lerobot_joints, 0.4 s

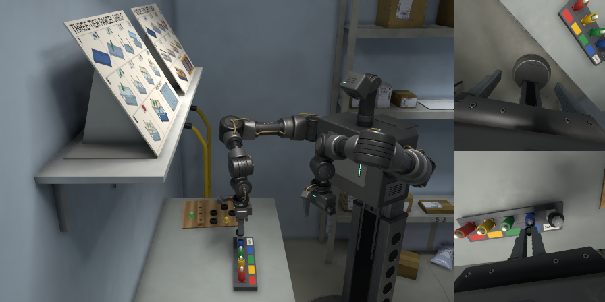R joints 94 25 -111 103 -70 0 14, 501 -185 124, 0 0 -100, -45 -89 0, 11. L joints 119 17 -103 134 -68 17 -153, 368 118 286, 0 0 -100, 0 -100 0, 110. Torso joints 747. Base. Camera 1267 1041 1060, -46 -80 -37, -87 50 -1
{"right_j1.pos": 94.4, "right_j2.pos": 24.8, "right_j3.pos": -111.3, "right_j4.pos": 103.2, "right_j5.pos": -70.0, "right_j6.pos": -0.4, "right_j7.pos": 14.3, "right_grip.pos": 10, "left_j1.pos": 118.5, "left_j2.pos": 17.3, "left_j3.pos": -102.7, "left_j4.pos": 134.4, "left_j5.pos": -68.0, "left_j6.pos": 16.7, "left_j7.pos": -152.7, "left_grip.pos": 100, "t1.pos": 746.9, "forward.pos": 0.0, "left.pos": 0.0, "turn_left.pos": 0.0}

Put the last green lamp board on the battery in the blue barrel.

{"right_j1.pos": 90.6, "right_j2.pos": 24.4, "right_j3.pos": -112.5, "right_j4.pos": 100.8, "right_j5.pos": -67.9, "right_j6.pos": -3.4, "right_j7.pos": 12.3, "right_grip.pos": 8, "left_j1.pos": 118.5, "left_j2.pos": 17.4, "left_j3.pos": -102.7, "left_j4.pos": 134.5, "left_j5.pos": -68.0, "left_j6.pos": 16.6, "left_j7.pos": -152.6, "left_grip.pos": 100, "t1.pos": 746.9, "forward.pos": 0.0, "left.pos": 0.0, "turn_left.pos": 0.0}
